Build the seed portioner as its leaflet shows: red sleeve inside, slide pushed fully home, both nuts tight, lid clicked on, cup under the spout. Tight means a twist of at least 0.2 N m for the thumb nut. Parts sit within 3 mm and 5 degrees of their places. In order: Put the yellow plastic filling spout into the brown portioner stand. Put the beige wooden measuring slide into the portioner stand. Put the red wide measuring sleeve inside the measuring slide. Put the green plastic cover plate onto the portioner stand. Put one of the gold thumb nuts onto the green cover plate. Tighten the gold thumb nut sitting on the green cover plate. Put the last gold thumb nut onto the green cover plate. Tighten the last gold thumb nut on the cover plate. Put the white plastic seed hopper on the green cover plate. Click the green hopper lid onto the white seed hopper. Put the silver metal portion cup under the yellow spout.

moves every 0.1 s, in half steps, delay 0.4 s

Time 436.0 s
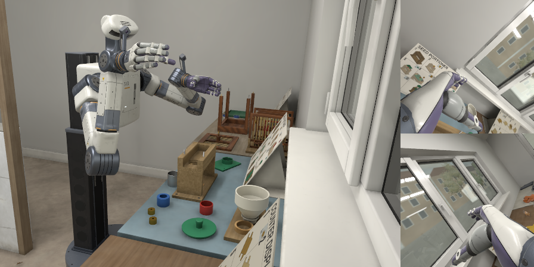C517 R479513481599508488491466406096t515488623i521606624m504606625r487607622l472604602e425600498 L509547587513513402401501487096t515512623i521394624m504394625r487393622l472396602e499589695

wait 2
Ri501500500r500489501l500498501
Ri502500500m501500500r500458494l502476507
Rm502500500r502437467l506446496
Rm502500500r503451448l507440468
Ri501500500l504464455
Rl501491466
Rl500501487
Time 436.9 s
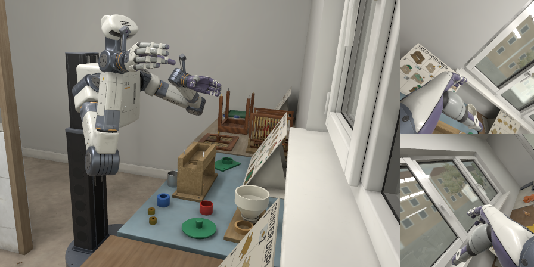C517 R479513481599508488491466406096t515488623i523605624m505606625r487574619l473587608e425600498 L509547587513513402401501487096t515512623i521394624m504394625r487393622l472396602e499589695

Rt500501500i500499500m500499500r500501495l501501494
R519520508495494509500t500505501i500492501m500495500 L511502517502498501500
R546550520487484520500i500492501 L527508546506496501500
R572576531481476531500t500507501m500495500 L545512574511494501500
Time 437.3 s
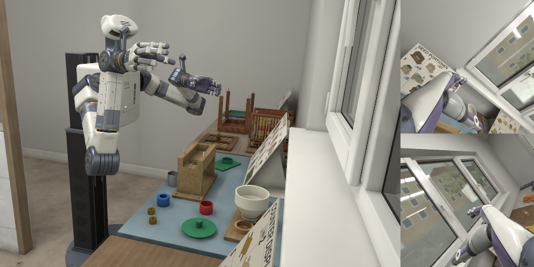C517 R479513481599508488491466406096t515488623i524605624m506606625r490539571l478538564e425600498 L509547587513513402401501487096t515512623i521394624m504394625r487393622l472396602e499589695

R579586538478472536500i500498500m500495500 L550514588511494501500
R586592539477470540500t500502500m500499500 L556514595512494502500
R586592539477468540500t500507501i500496500m500497500r500500499l500500499 L556514595512492502500
R587592537477468538500t500501500i500499500m500499500r500501500l499500500 L556512594512492502500
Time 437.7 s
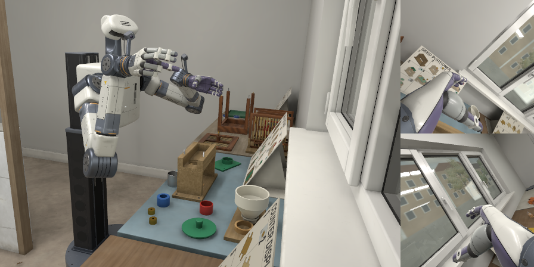C517 R485520483599516494500461408092t515493624i524597625m506602625r490540566l479539560e423603498 L512548592515516402401501485096t515512623i521394624m504394625r487393622l472396602e498588700

R587592537477470538500i500501500m500498500r500501500l500500501 L555514593513492505500
R586592539477470538500l500500501 L556514594518490505500
R586590539477470538500 L556514591521488507500
R587592540477470538500r500499500 L553512587525484509500
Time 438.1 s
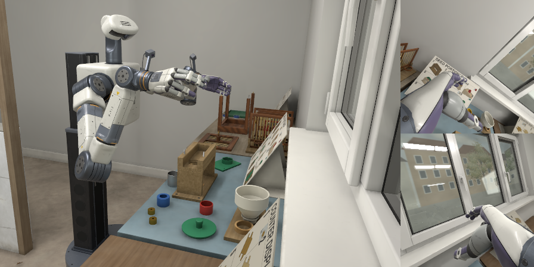C517 R502539492590542509531451418082t515499625i524594625m506598625r490540566l479539559e417607500 L523551611519524405402501481096t515512623i521394624m504394625r487393622l472396602e488582722

R590594539477470540500 L553510587528482511500
R589592541477470538500 L550510581530480512500
R591592542477470538500 L546510575532480513500
R591592542476470537500 L541510567532482513500
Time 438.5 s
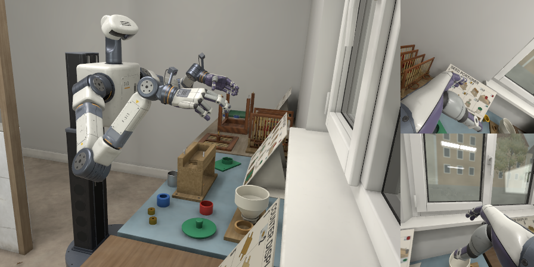C517 R518558500573566518559451436084t515498624i524596625m506597625r490541566l479539560e416604497 L535555630524537410404499474096t515512623i521394624m504394625r487393622l472396602e475571738

R591592542476470537500 L541510563530482512500
R592592545476470537500 L534508555524484510500
R592592545477472538500 L527506542519488508500
R592594545475472539500 L515502526513492505500
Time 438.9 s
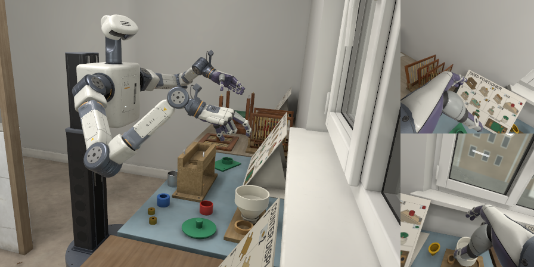C517 R535578508549585519582462458084t515498624i524596625m506597625r490540566l479539560e426600498 L544557646532556424408499461096t515512623i521394624m504394625r487393622l472396602e471565742

R590594544476472537500 L508502511
R575596538479474530500
R551600527486482522500
R526588514492492511500
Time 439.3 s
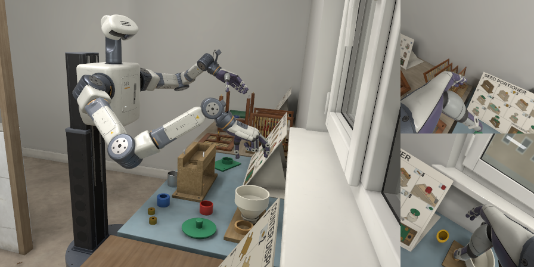C517 R552598517521597511596481481084t515498624i524596625m506597625r490540566l479539560e443594504 L551559657534570437412499452096t515512623i521394624m504394625r487393622l472396602e474563740

R512568504
R503540499
hold
hold
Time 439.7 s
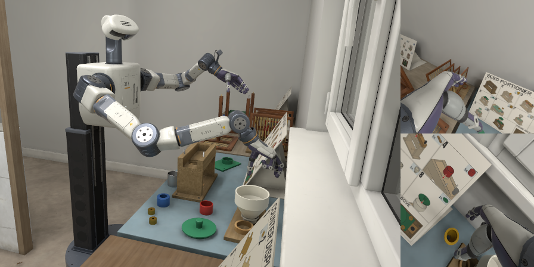C517 R565618523500600501600500498084t515498624i524596625m506597625r490540566l479539560e459587517 L552560658534571438413500451096t515512623i521394624m504394625r487393622l472396602e475563740

hold
R500500500
hold
hold
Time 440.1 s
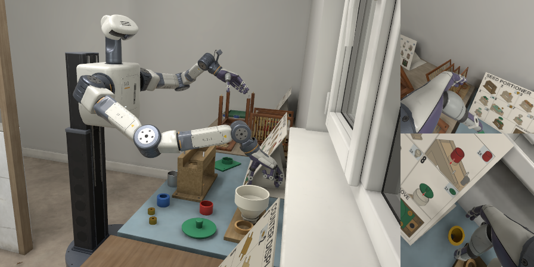C517 R565625523500600500600500499084t515498624i524596625m506597625r490540566l479539560e460589520 L551559658534571438413500451096t515512623i521394624m504394625r487393622l472396602e475563740

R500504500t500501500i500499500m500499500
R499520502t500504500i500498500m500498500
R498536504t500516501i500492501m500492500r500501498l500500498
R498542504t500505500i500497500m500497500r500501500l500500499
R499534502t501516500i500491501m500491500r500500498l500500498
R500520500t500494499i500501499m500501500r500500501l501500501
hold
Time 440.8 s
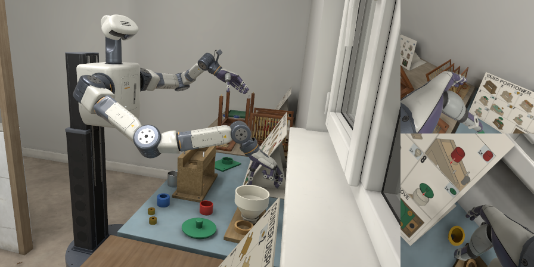C517 R566626523500600500600500498081t515499624i524595625m506596625r490540566l479539560e460590521 L551559658535571438413500451096t515512623i521394624m504394625r487393622l472396602e475563740

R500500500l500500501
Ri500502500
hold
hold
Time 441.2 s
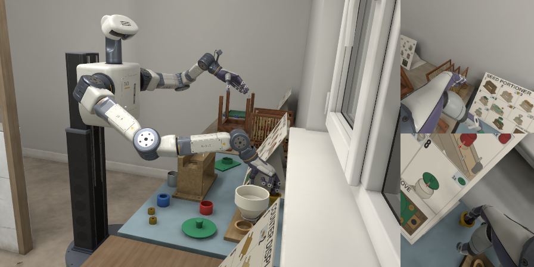C517 R565633524500600500600500498061t516512625i524587626m506588625r490540565l479539558e459592522 L551559658534571438413500451096t515512623i521394624m504394625r487393622l472396602e475563740

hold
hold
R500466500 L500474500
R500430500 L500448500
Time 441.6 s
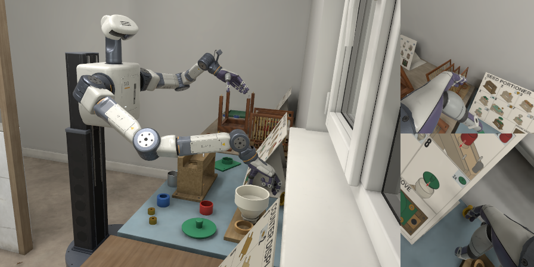C517 R565633524500600500600500498075t515502624i524592625m506592625r490541566l478539559e459592522 L551559658535571438413500451096t515512623i521394624m504394625r487393622l472396602e475563740

R500402500 L500430500
R498402499 L498430499
R500414500 L500442500
R502434501 L500458500
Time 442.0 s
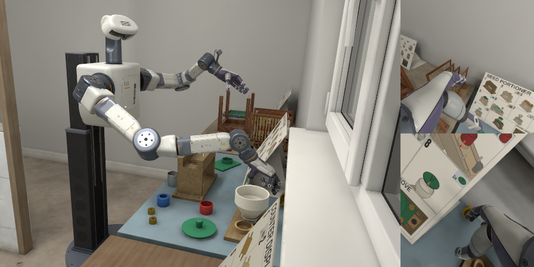C517 R565632524500600500600500498075t515502624i524592625m506592625r490541566l478539559e459592521 L551558658534571438413500451096t515512623i521394624m504394625r487393622l472396602e475563739

R500466500 L500480500
L500492500
R500500500
hold
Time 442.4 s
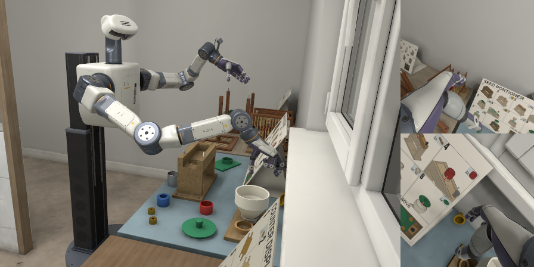C517 R565612524500600500600500498075t515502624i524592625m506592625r490541566l478539559e461585519 L551545658534571438413500451096t515512623i521394624m504394625r487393622l472396602e481561735

hold
R500504500 L500506500
R500518500e498512495 L500518500e496512503
R500536500e498530495 L500534500e496530503
R500552500e499546497 L500548500e496544503
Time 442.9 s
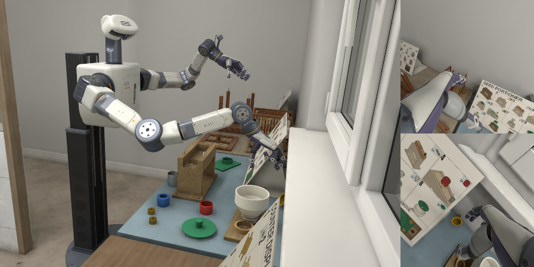C517 R565608524500600500600500498075t515502624i524592625m506592625r490541566l478539559e462583519 L551542658534571438413500451096t515512623i521394624m504394625r487393622l472396602e482560734

R500554500e498550499 L503554499e496548503
R500552500e500548500 L501554498e496548503
R500546500e500546500 L500548500e499546502
R500540500e502544501 L498540499e503544499
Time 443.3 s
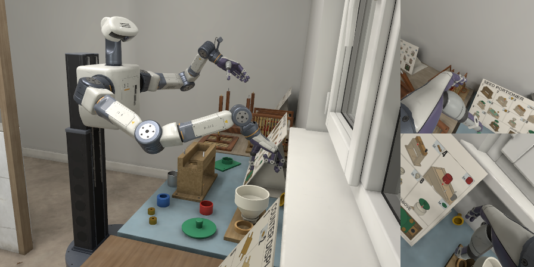C517 R565612524500600500600500498075t515502624i524592625m506592625r490541566l478539559e462586518 L551545658535571438413500451096t515512623i521394624m504394625r487393622l472396602e482562734

R500528500e503536499 L500528500e507538495
hold
hold
hold
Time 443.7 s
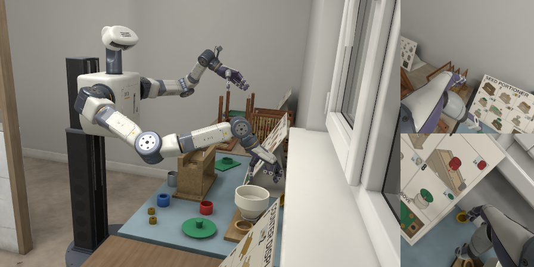C517 R565622524500600500600500498075t515502624i524592625m506592625r490541566l478539559e462596518 L551556658535571438413500451096t515512623i521394624m504394625r487393622l472396602e481572735

hold
hold
R512492499500510500500t500497500i500503500m500503500
R524478497500522500500t500495500i500504500m500504500 L500500500
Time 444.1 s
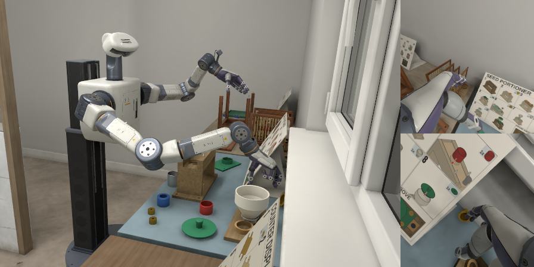C517 R565625524500600500600500498075t515502624i524592625m506592625r490541566l478539559e462600518 L552559658534571438413500451096t515512623i521394624m504394625r487393622l472396602e482577734

R544460499500530500500
R557454499500532500500i500502500
R559478500500526500500
R548514499498516499500
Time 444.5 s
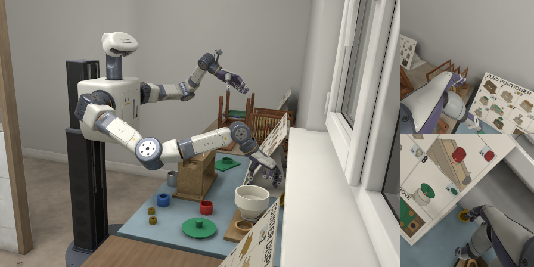C517 R566625523500600500600500496076t515501624i524593625m506593625r490541566l478539559e463600519 L551560658534571438413500451096t515512623i521394624m504394625r487393622l472396602e482577734

R529538497498508499500
R513540498
R501528498
hold
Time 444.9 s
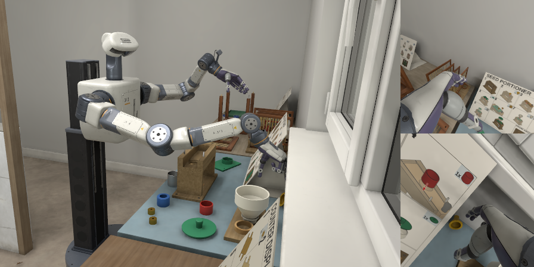C517 R576618523500600501597500476084t515497624i524596625m506596625r490541566l478539559e472588528 L551559658535571438413500451096t515512623i521394624m504394625r487393622l472396602e482577734

R500502500
hold
hold
hold
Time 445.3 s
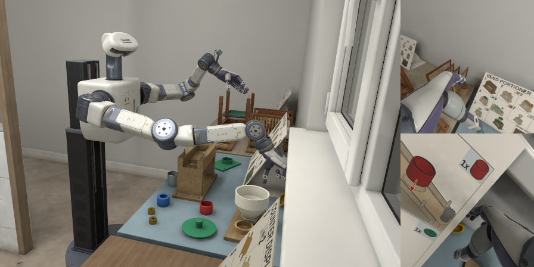C517 R579625523500600500596500473084t515497624i524597625m506596625r490541566l478539559e474586533 L551559658534571438413500451096t515512623i521394624m504394625r487393622l472396602e482577734

R500502500499494493500t500507500i500494500m500494500
R503502499499488486500t500513500i500488500m500488500
R503504499497484480500t500513500i500488500m500488500
R504504497497484480500t500512500i500488500m500488500
R503506499497484480500t500511500i500488500m500488500
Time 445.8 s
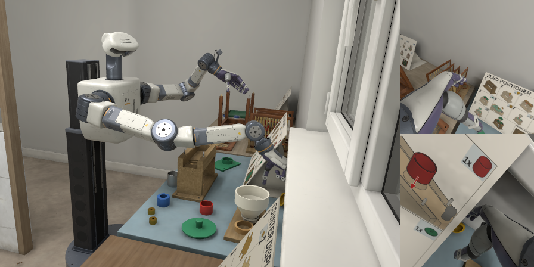C517 R579625523500600500596500473084t515497624i524596625m506596625r490541566l478539559e474586533 L551559658534571438413500451096t515512623i521394624m504394625r487393622l472396602e482577734

R503504499498484478500t500510500i500488500m500488500
R503506499498482478500t500509500i500488500m500488500
R504506497497482480500t500509500i500495500m500495500
R504504497498486483500t500508500i500494500m500495500
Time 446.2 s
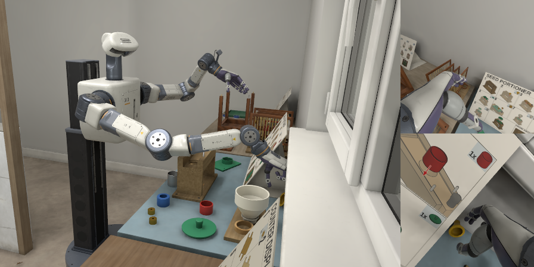C517 R580626522513599498598487484052t515513624i524580625m506580625r490541566l478539559e470594528 L551559658534571438413500451096t515512623i521394624m504394625r487393622l472396602e482577734

R503504499499490486500t501506499i499495499m500495499r500500499
R502502501500494491500t500502500i500497500m500497500r499500500
Rt501509498i500495499m500496498r500500499l501500499
Rt500498500i500501500m500501500r500500501l501500500
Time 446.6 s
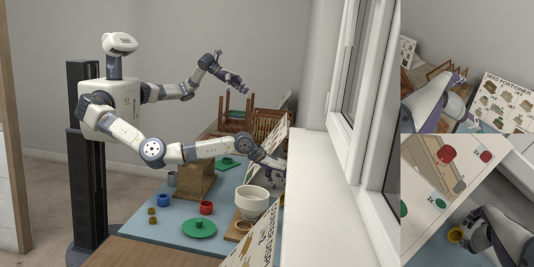C517 R582627522527596499596473496028t515525624i524568626m506568625r490541566l478539559e465601523 L551559658534571438413500451096t515512623i521394624m504394625r487393622l472396602e482577734

Rt499498500
Rt499496501l500500501
hold
hold
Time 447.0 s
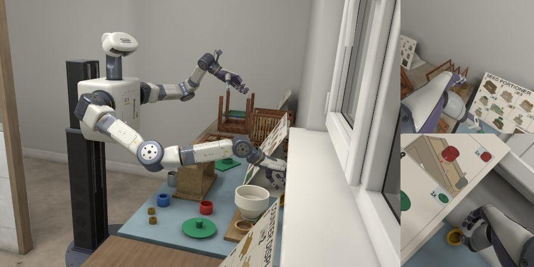C517 R582627522532595500595468499015t516533623i524562625m506563624r490540565l479539559e463604522 L551559658534571438413500451096t515512623i521394624m504394625r487393622l472396602e482577734

Re498490490
Re495480479
Re495470472
Re495468472
Re496466473
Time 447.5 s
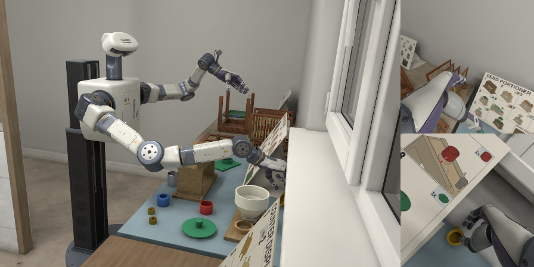C517 R582627523532595500595468499021t515528624i523565625m506565625r490540566l479539560e463604522 L551559658534571438413500451096t515512623i521394624m504394625r487393622l472396602e482577734

Re497466476
Re500464479
Re500462482
Re500460484
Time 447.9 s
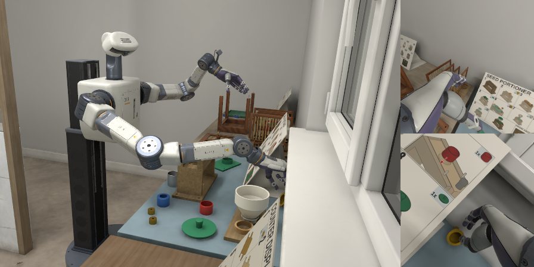C517 R582627522532595500595468499021t515528624i523565625m506565625r490540566l479539560e462599518 L551559658535571438413500451096t515512623i521394624m504394625r487393622l472396602e482576734

Re502460488
R500500500500498500500e505462491
Re504462493
Re505470496
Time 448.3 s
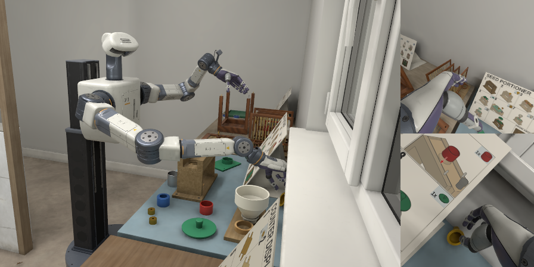C517 R582627522532595500595468499021t515528624i523565625m506565625r490540566l479539560e462591513 L551559658535571438413500451096t515512623i521394624m504394625r487393622l472396602e482577734

hold
hold
hold
R512516499
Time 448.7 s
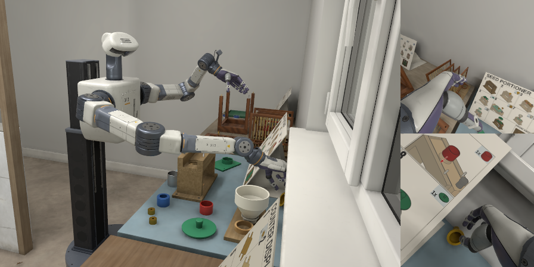C517 R582627522532595500595468500021t515528624i523565625m506565625r490540566l479539560e462584511 L551560658535571438413500451096t515512623i521394624m504394625r487393622l472396602e482577734

R523530499
R525536500
R518530500
R510524498500500500500
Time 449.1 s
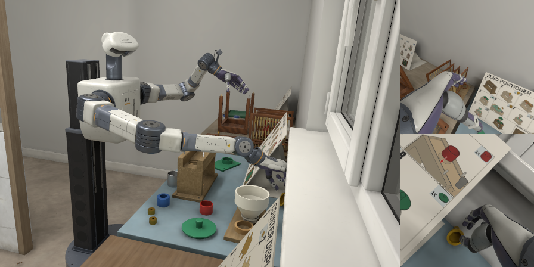C517 R582627522532595500595468500021t515528624i523565625m506565625r490540566l479539560e462582511 L551559658534571438413500451096t515512623i521394624m504394625r487393622l472396602e482577734

R505520498
R503514499
hold
R502500501
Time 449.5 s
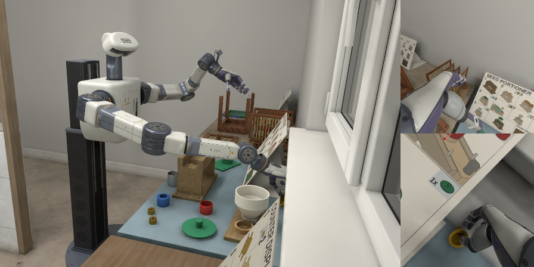C517 R587634522532595500595468500021t515528624i523565625m506565625r490540566l479539560e466585518 L552560658534571438413500451096t515512623i521394624m504394625r487393622l472396602e482577734

hold
hold
R500500500
hold
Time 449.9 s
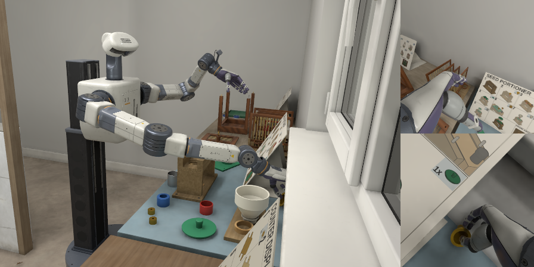C517 R587636522532595500595468500021t515528624i523565625m506565625r490540566l479539560e467587520 L551560658534571438413500451096t515512623i521394624m504394625r487393622l472396602e482577734

Rt500505500i500496500m500496500
hold
Rt500505500i500496500m500496500
Rt500504500i500496500m500496500
Rt500504500i500496500m500496500
Rt500504500i500496500m500496500
Rt500504500i500496500m500495500
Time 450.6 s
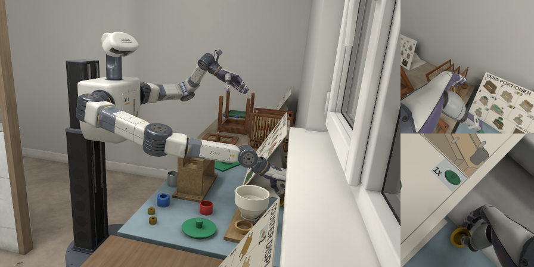C517 R587636522532595500595468500015t515532624i523562625m506562625r490540566l479539560e468587520 L551559658534571438413500451096t515512623i521394624m504394625r487393622l472396602e482577734

Rt500501500i500495500m501500500
Rt500503499i500499499m500499499r500500499
Rt501508497i499498498m500497498r500500498l500500498
Rt501509497r500500497
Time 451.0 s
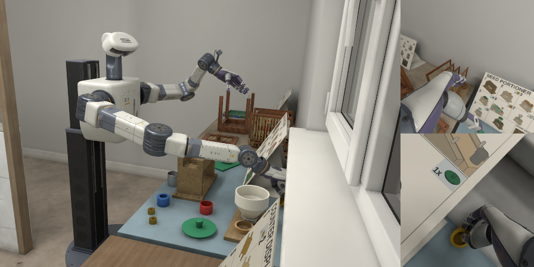C517 R587636522532595500595468500006t515537624i523558625m506558625r490540566l479539560e468587520 L551559658534571438413500451096t515512623i521394624m504394625r487393622l472396602e482577734

Rr500500497l501500497
Rt500506498i500496499r500500497
Rr500500497l501501497
Rr500500497
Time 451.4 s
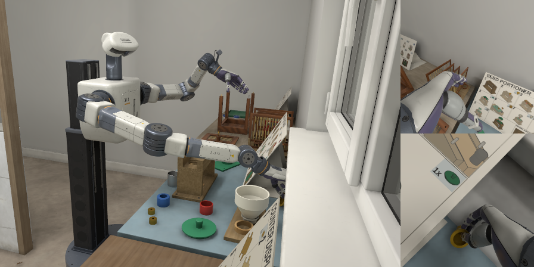C517 R587636522532595500595468500004t515538624i524556625m506557625r490540565l479539559e468587520 L551559658534571438413500451096t515512623i521394624m504394625r487393622l472396602e482577734

hold
Ri499497499r500500497l500500498
hold
hold
